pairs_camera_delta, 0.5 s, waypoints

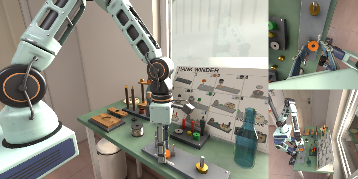R 101 207 505, 8 96 27, -32 28 -90, 60. Base. Camera 1157, -8 -96 -27

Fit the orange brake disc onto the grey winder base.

position x=+0 y=+0 z=+0 rotation rx=+0.1 ry=+0.0 rz=-0.1 grip=-21 | base forward=+1 left=+1 turn_left=+0.0
